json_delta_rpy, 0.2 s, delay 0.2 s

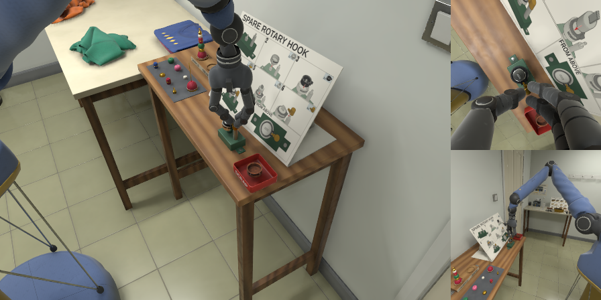R 435 -691 106, 1 -3 -100, 22 -97 3, 0, tips 0 -12 177, 15 12 178, -15 11 178. Base. Camera -296 -925 738, 67 24 -70, 30 -95 -4

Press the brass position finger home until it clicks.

{"arm": {"position": {"x": 0.2, "y": -0.2, "z": -3.5}, "thumb": {"thumb_x": 0.0, "thumb_y": 6.1, "thumb_z": -3.0}, "index": {"index_x": 0.0, "index_y": -2.8, "index_z": -1.9}, "middle": {"middle_x": 0.0, "middle_y": -4.7, "middle_z": -2.4}}}
